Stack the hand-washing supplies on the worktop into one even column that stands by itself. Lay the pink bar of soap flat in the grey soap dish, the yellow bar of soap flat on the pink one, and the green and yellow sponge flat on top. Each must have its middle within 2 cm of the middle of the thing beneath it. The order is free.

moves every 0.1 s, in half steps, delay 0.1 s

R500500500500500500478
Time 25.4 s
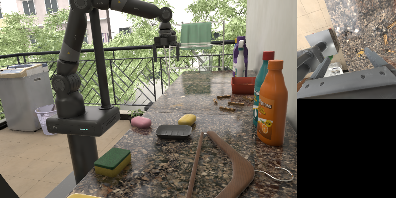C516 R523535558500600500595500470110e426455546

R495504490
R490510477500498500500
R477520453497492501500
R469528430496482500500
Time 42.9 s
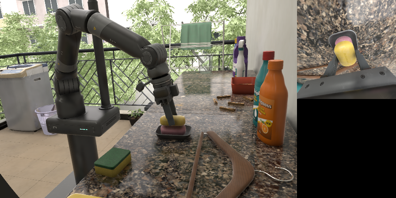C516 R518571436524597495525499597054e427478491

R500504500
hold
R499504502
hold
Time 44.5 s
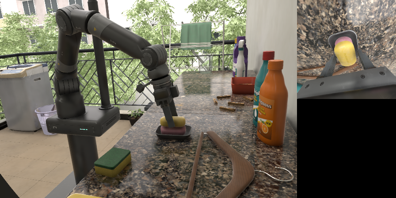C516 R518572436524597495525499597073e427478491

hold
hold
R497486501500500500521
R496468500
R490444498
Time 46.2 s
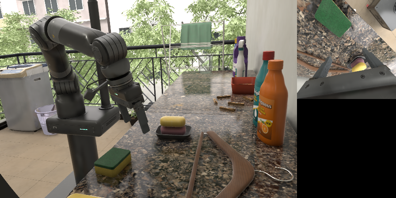C516 R487562406520597515441500581097e409490472

R437520435500440500500
R438526438500446500500
R442530444500454500500
R457528456499470502500
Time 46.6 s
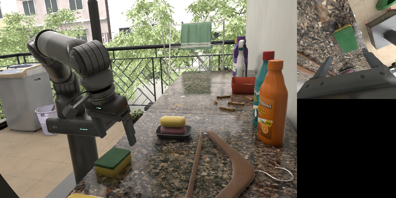C516 R475566393513597521414500552097e408503463

R471522470500486500500
R487512484
hold
hold
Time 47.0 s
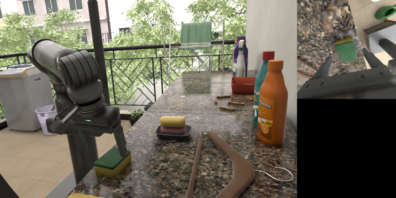C516 R469570388511597522410500543097e409511459

R500500500
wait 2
R504514512
R510528523500500500486
R511544528
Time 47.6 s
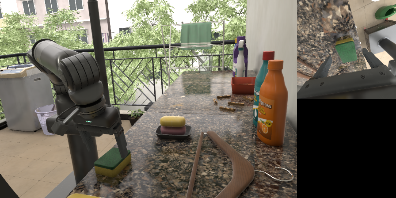C516 R470572389511597522410500543097e409510459

R510550523500500500476
R507546515
R505532510
R500516504
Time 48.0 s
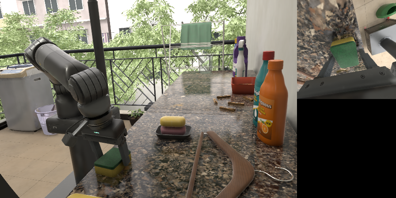C516 R472581393511597522410500543074e406509460

R499506502
hold
R500498500500500500483
R500498500
hold
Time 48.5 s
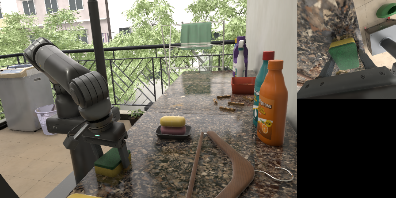C516 R472582394511597522410500543073e406509459

hold
hold
hold
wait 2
R502486501
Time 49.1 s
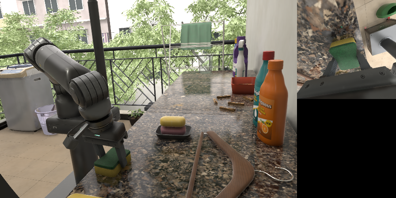C516 R472582394511597522410500543057e406509459

R503466503
R505436504500506500500
R506418507500514500500
R517408513500530500500
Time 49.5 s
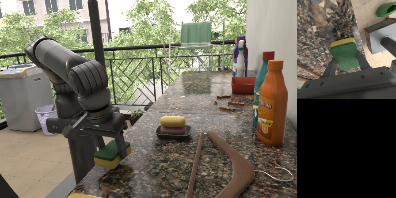C516 R472574394511597522411500545057e406507461

R528410521500546500500
R542426535500556500500
R554446549500560500500
R565470559500558500500
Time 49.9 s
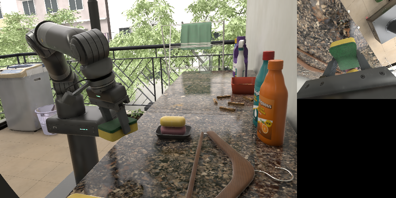C516 R477559398516597518426500567057e407496467

R568486562500558500500
R568496562500558500500
R570498563500560500500
R570498563500560500500
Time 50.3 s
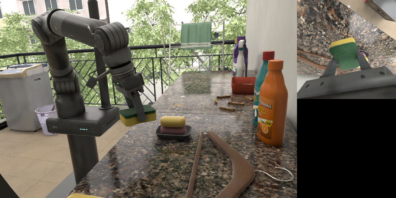C516 R492555412522597509464500593057e409485476

R569498565500558500500
R568498564499558497500
R568500564499556497500
R568504564500548500500
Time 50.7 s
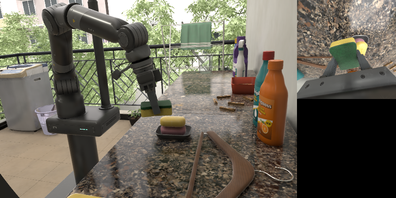C516 R506555424524597499504500600057e416477486

R565512561500536500500
R547520546500520500500
R526522527
R509516510
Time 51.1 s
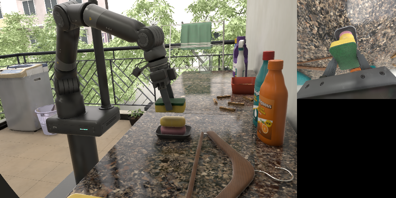C516 R517558435523597494525500597057e424474494

R505506504
R500500500500500500500
R500500500
hold
hold
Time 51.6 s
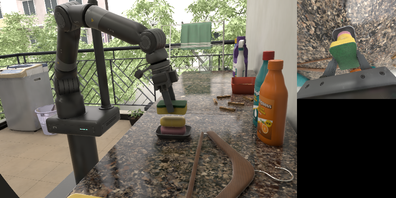C516 R518560436523597494525500597057e425475494

R500510500
R498518499
R498522499
R498518499
R500514500
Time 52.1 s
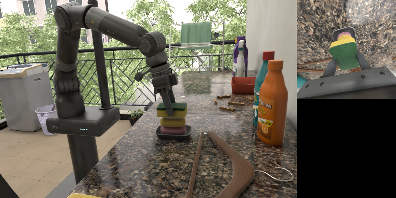C516 R518562436523597494525500597057e425476493

R500510500
hold
R500502500500500500528
hold
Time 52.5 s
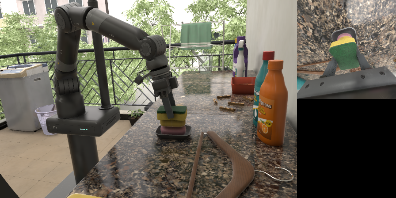C516 R518565436523597494525500597057e426476493

hold
hold
hold
hold
hold
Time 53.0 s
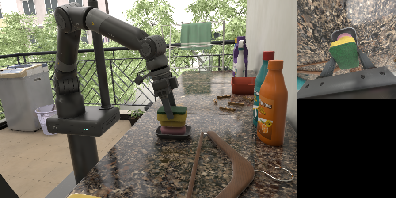C516 R518565436523597494525500597074e426476492

hold
hold
hold
R499488502
R497474501500500500525
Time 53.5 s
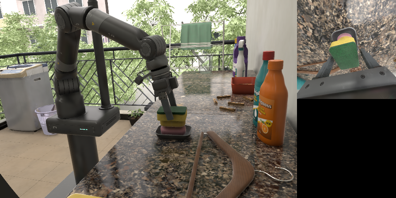C516 R518565436523597494525500597085e426476492

R495456502
R492442503
R485422511
R474414518
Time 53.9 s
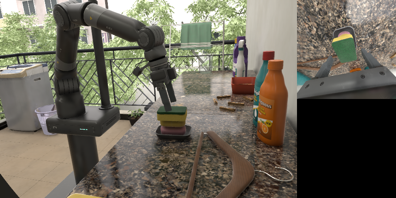C516 R517555436524597494525500597094e424474495

R464416527
R463430531
R468450528
R477470521
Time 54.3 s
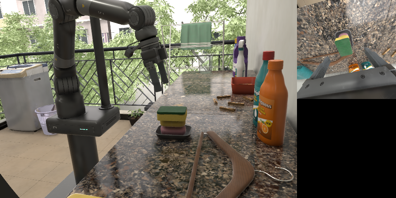C516 R511541441524597494525500597110e417466502

R488486510
hold
hold
hold
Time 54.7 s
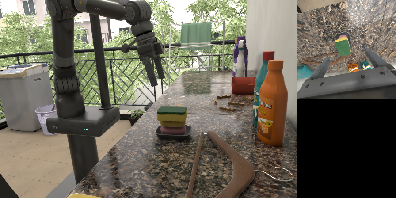C516 R508537444523597494525500597110e415463505

hold
hold
hold
hold
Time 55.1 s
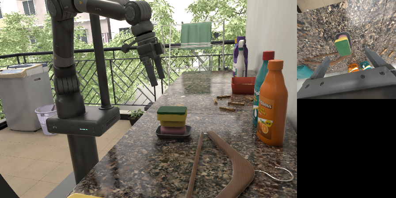C516 R508537444523597494525500597110e415463505

hold
hold
hold
hold
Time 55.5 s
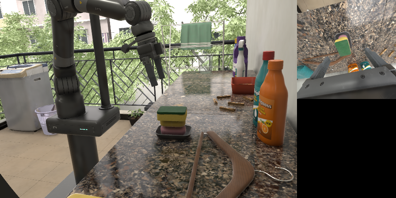C516 R508537444523597494525500597110e415463505

done
